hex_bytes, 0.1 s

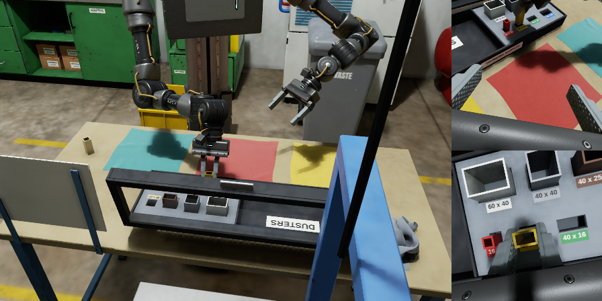R -53 780 912, -7 91 -41, -99 -1 15, 25. L 191 664 1105, -70 57 -43, -52 0 85, 110. Base. Camera 884, 0 60 80, 100 0 0

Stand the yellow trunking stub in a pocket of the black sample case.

7FB80080B800800800CF8800800800800800800006800800800
